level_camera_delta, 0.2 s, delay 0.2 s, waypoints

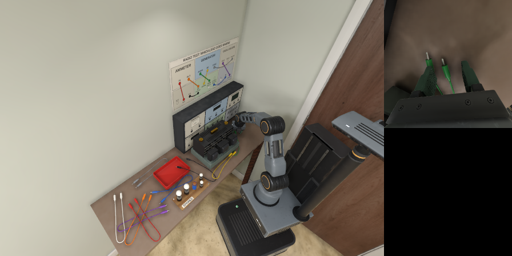R 358 1016 1061, 1 97 25, 100 0 -4, 52. Base. Camera 1039, 1 68 73, 100 -1 0

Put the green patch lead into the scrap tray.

R501496499500500500502 B500500500
